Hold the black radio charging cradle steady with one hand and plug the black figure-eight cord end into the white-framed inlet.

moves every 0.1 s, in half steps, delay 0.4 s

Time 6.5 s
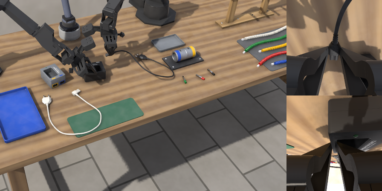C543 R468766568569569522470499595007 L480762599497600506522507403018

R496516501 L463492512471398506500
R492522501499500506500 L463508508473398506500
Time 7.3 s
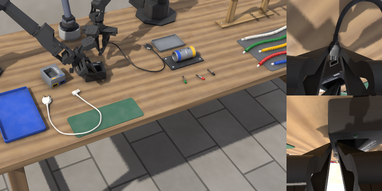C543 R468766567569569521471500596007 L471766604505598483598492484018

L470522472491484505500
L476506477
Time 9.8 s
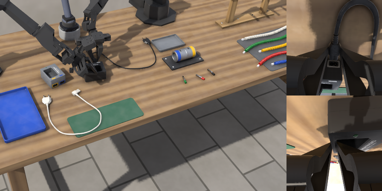C543 R468766567569569521471499596007 L466774596510596474593500537018

hold
hold
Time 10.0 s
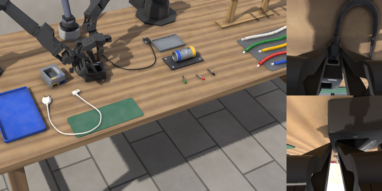C543 R468766567569569521471499596007 L467774594511596474593500538018

hold
hold
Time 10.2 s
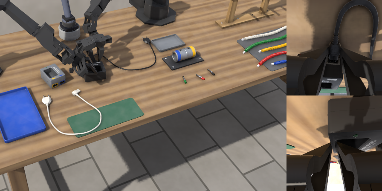C543 R468766567569569521471499596007 L467775594511596474593500538018

hold
L499484490498502502500
hold
L500484488500502500500
L500484486
L502484484
L505484481496498503500
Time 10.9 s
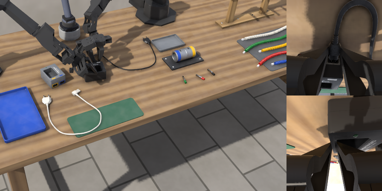C543 R468766567569569521471499596007 L467775594511596474593500538018

L511484476
R484538500 L514484472494496503500
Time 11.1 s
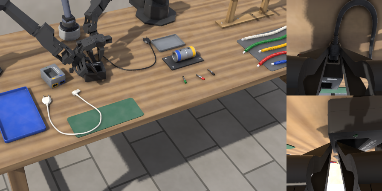C543 R468766567569569521471499596007 L468774594511596475593499537018

R482540501 L515484467
R482544501500498510500 L521482465
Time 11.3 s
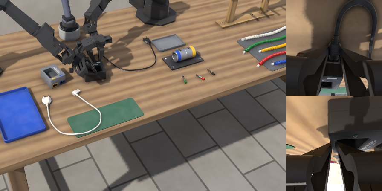C543 R468766567569569521471499596007 L468774593511596475593498537018

L523482464
R480544503
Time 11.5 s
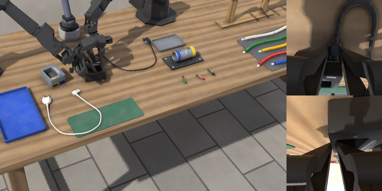C543 R468766567569569521471499596007 L468774593511596476593498537018

hold
hold
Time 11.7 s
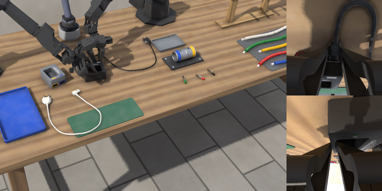C543 R468766567569569521471499596007 L468775592511596476593499537018

R481546509498494510500 L533480463
R480546513 L545478451
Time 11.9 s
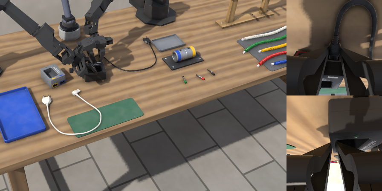C543 R468766567569569521472499596007 L469775591511596476593499537018

R479546521498492512500 L560476440492494499500
R478546530500490512500 L569474435490490500500
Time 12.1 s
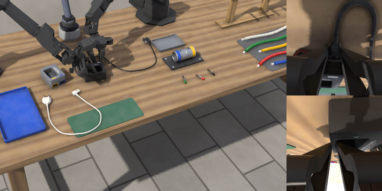C543 R468766567569569521472499596007 L469775591511596476593499536018

R477546538500488512500 L577474432488486498500
R476546544498484512500 L584472427
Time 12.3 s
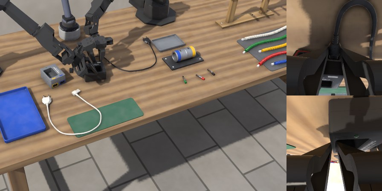C543 R468766567570569521472499596007 L469775591510596476593499536018

R475546546 L588472424486484498500
R475546548 L591470422
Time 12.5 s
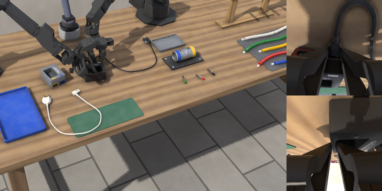C543 R468766567570569521472499596007 L469775590510597476594499535018

R506480499499500496500 L497476492494500503500
hold
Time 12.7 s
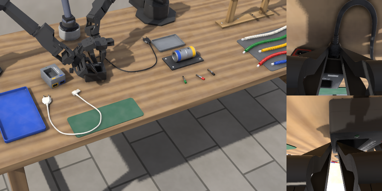C543 R468766567570569521473499596007 L470775590509597477594499535018

hold
L495476493
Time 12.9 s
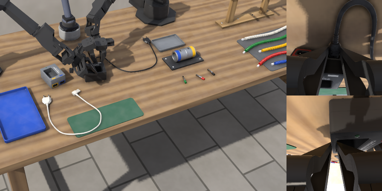C543 R468766567569569521473499596007 L470775590510597477594499534018

hold
hold
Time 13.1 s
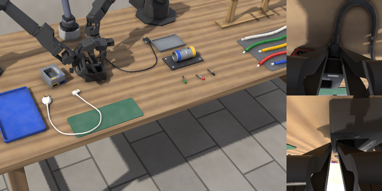C543 R468766567569569520473499596007 L470775589510597477594499534018

R500494502500498498500 L499470490492502503500
R492514503500498502500 L504460485488506502500
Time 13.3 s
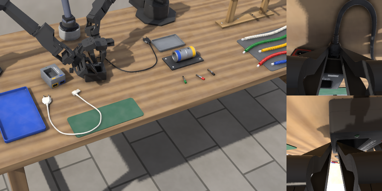C543 R468766567569569520473499596007 L470775590510597477594499534018

R487530506501496506500 L509462478
R482542515501494510500 L516470473488504500500
R479548521500492512500 L525476466490500500500
R476550530500488512500 L535480462490496500500
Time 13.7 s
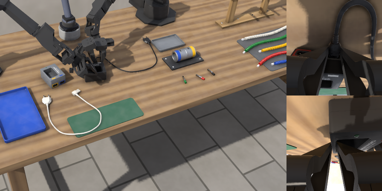C543 R468766567569569520473499596007 L470775590510597477594499534018

R475552536500486514500 L542482457
R476552542 L548480454490494500500
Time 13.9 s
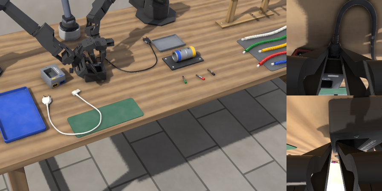C543 R468766567570569520473499596007 L470775589510597476595499532018

R476552544 L548480454
L548480454
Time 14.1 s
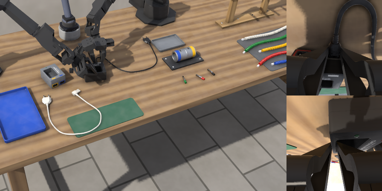C543 R468766567570569520473498596007 L470775589510597476595499532018

hold
hold
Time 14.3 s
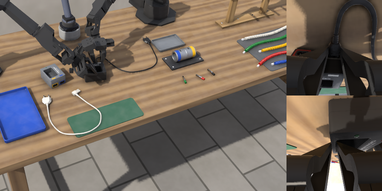C543 R468766567570569521473499596007 L470775589509596475595499531018

R476552544502484514500 L548480458492490499500
R475552546 L556478453492488499500
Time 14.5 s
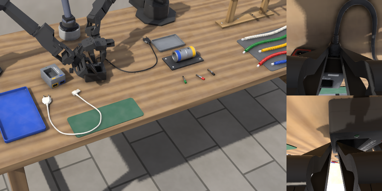C543 R468766567569569520473499596007 L470775589509596475595499531018

R475552550 L565476446491486497500
R475552552 L572474443490486498500
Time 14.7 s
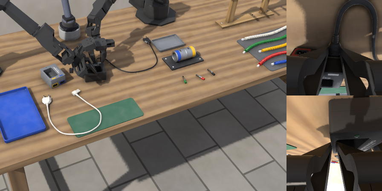C543 R468766567569569520473499596007 L470775588509596475595499530018

R474552554502482514500 L578472440490484498500
hold
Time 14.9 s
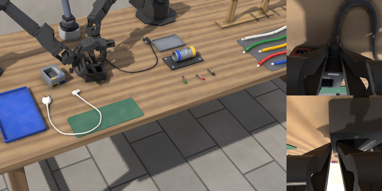C543 R468766567569569520473498596007 L470775588509596475595499530018

R474552556 L580472440
hold
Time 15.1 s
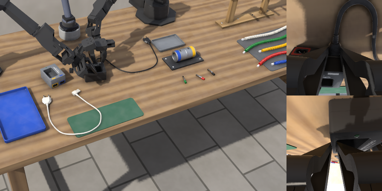C543 R468766567569569521473499596007 L470775588508596475595500530018

hold
R477546536502488512500 L549478460491490497500
R479542519500494510500 L521484479496494499500
R479538509500498510500 L501484494496498499500
R478534503499500508500 L487482506498502500500
R480534501 L483482509
hold
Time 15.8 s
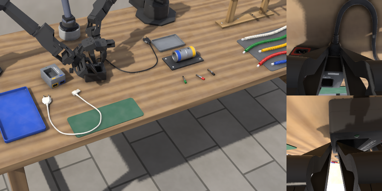C543 R468766567569569521473499596007 L470775588509596475595499530018

R480532501
hold
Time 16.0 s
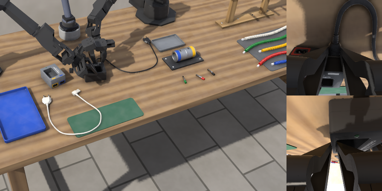C543 R468766567569569520473498596007 L470775588509597475595499530018

hold
R490508500498500502523 L492484499496500503514
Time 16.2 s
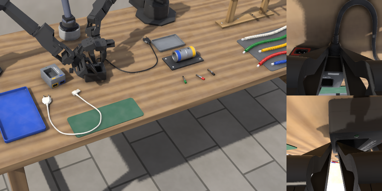C543 R468766567570569520473499596007 L470775588509596475595499530018

R500486498499500496500 L497484490
R506474499499500494500 L498484488496498503500
R514460498499500490500 L500478490
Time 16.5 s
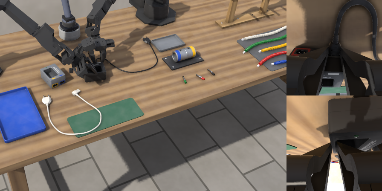C543 R468766567570569520473499596007 L470775588509596475595499530018

L496448503495500505500
R512456498 L493412519
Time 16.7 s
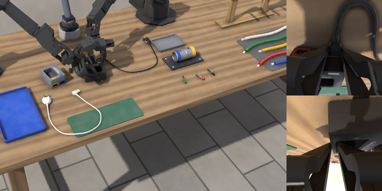C543 R467768567569570520473498596013 L470775588509596475595499530025

R505434495500500490500 L488368528493502505500
R495406491 L482328531489502508500
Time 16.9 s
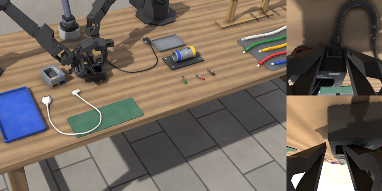C543 R467768567569570520473498596030 L470775588509596475595499530032

R479372481 L485322524
R466352473 L490336516489502508500
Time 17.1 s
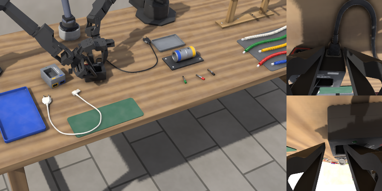C543 R467768567569570520473498596030 L470775588510597476595498531032

R455358470 L493370505
R453374471497496490500
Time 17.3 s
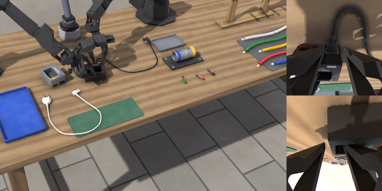C543 R467767567568570521473498596030 L470768591510597476595498530032

R465408479
R478436487
